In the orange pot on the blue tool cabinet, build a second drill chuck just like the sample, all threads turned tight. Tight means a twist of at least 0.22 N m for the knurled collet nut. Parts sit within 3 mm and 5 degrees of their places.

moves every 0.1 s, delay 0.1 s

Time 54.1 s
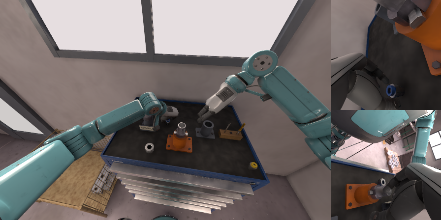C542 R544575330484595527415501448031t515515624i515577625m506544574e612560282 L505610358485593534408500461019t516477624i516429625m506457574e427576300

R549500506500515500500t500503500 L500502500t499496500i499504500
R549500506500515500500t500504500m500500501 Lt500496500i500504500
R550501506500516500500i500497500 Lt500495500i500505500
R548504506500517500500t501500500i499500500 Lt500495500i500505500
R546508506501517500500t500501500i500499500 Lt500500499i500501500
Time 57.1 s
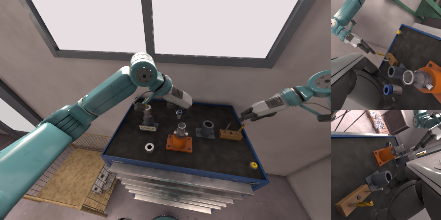C542 R589585335497595532400500491024t515520624i515574625m506544574e629557259 L516573331508593536403500522010t515470624i515436625m506455563e428561307

L506502485500510500500
L504501489500507500500
L502501494499504500500
hold
hold
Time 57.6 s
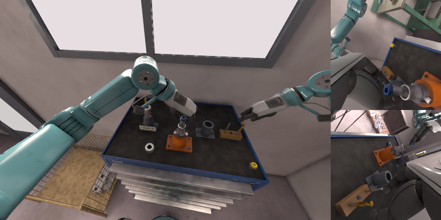C542 R589585335497595533400500491024t515520624i515574625m506544574e629557259 L518574326512593534406500534010t515470624i515436625m506455563e430562306

hold
L499501501
L499503501
L498505501
L499505501
L499505500
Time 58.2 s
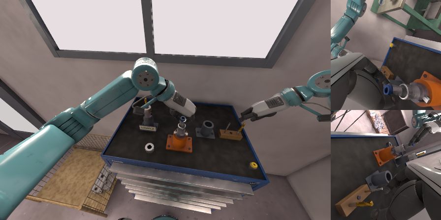C542 R589585335497595532400500491024t515520624i515574625m506544574e629557259 L517575326512593534406500533010t515470624i515436625m506455563e429563306

L500506500
L500506500
L500505500
L500505500
L500505500
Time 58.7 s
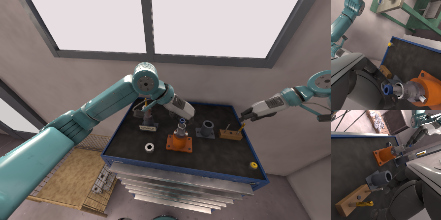C542 R589585335497595532400500491024t515520624i515574625m506544574e629557259 L517578327512593534406500533010t515470624i515436625m506455563e428565305

L500505500501500500500
L500505500
L500506500
L500506499
hold
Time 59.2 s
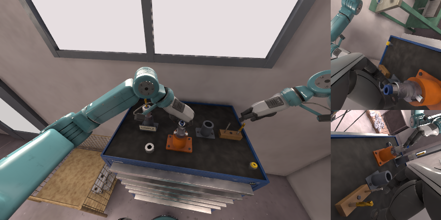C542 R589585335497595533400500491024t515520624i515574625m506544574e629557259 L517581327512593535406500533010t515470624i515436625m506455563e428567305

L500502500
L500500500
hold
hold
L500500500
